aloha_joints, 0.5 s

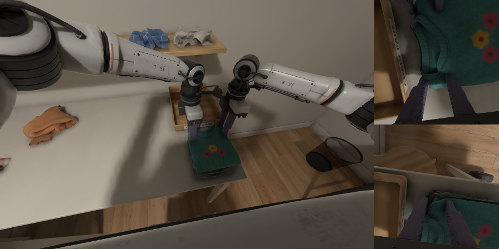R joints 76 48 -78 100 -92 92 -41, 447 -214 847, -9 9 -99, -100 -4 9, 36. L joints 109 -10 -125 70 -50 65 155, 443 -77 846, -10 -2 -100, -99 -3 10, 36. Torso joints 317. Base. Head -9 51. Camera 145 -12 1281, 62 -10 -78, -15 -99 0
[1.896, -0.176, -2.183, 1.217, -0.874, 1.132, 2.701, 0.28, 1.325, 0.832, -1.363, 1.744, -1.603, 1.614, -0.709, 0.28, 0.317, 0.000, 0.000, 0.000, -0.154, 0.887]

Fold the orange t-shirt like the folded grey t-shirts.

[1.961, -0.175, -2.186, 1.242, -0.906, 1.109, 2.730, 0.30, 1.360, 0.836, -1.343, 1.766, -1.640, 1.603, -0.689, 0.29, 0.317, 0.000, 0.000, 0.000, -0.154, 0.887]
